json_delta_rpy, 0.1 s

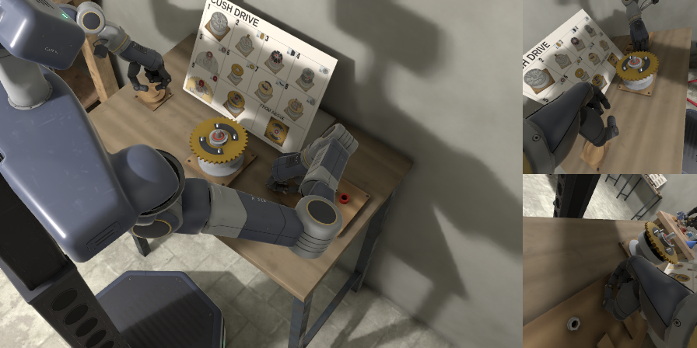R 456 -176 13, 0 0 -100, -62 79 0, 2, tips 18 34 106, 18 58 108, 6 44 70, -10 40 62, -21 39 56. L 362 224 151, -16 -21 -96, -79 62 -1, 6, tips 18 -31 106, 18 -62 108, 6 -43 74, -10 -40 66, -21 -39 60. Base. Camera -115 -685 1226, 39 40 -83, 72 -69 0

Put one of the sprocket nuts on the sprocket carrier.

{"right": {"position": {"x": 0.4, "y": -0.4, "z": 4.2}, "grip": 0.00, "index": {"index_x": 0.3, "index_y": -1.0, "index_z": -0.4}, "middle": {"middle_x": 0.0, "middle_y": 0.0, "middle_z": -1.7}, "ring": {"ring_x": 0.1, "ring_y": -0.1, "ring_z": -1.6}}}
